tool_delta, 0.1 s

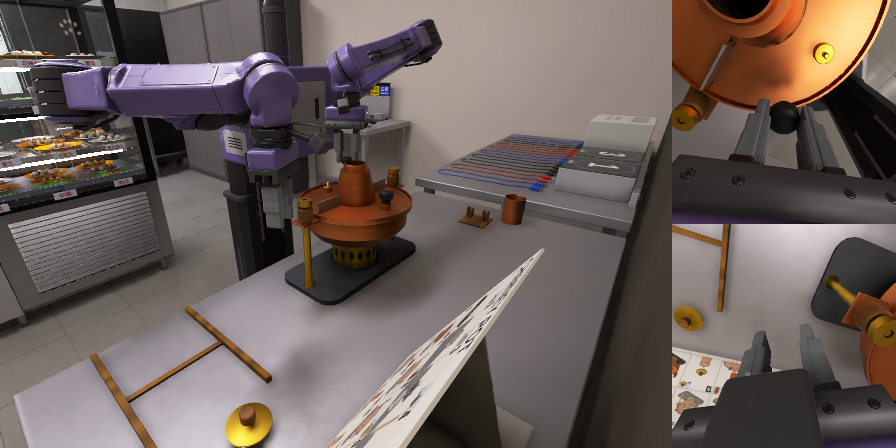R -101 234 552, 0 100 0, 25 0 97, 32. L 25 208 861, 1 100 0, -96 0 29, 29. Base. Camera 455, -1 41 91, 100 2 0

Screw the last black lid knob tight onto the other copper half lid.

R500500500 L544527488500501477471 B500500500
